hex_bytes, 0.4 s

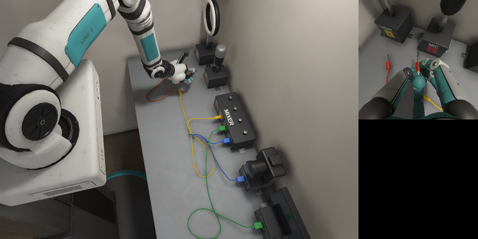R 47 855 747, 58 68 45, -8 60 -80, 18, tips 0 17 124, 15 -5 147, 9 9 145, 13 -17 91, -11 -5 145. Base. Camera 936, 0 87 50, 100 0 0

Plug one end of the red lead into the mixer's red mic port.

A6DB936C66E9956991FBD800800800800800800800800800800800800800800800800800800
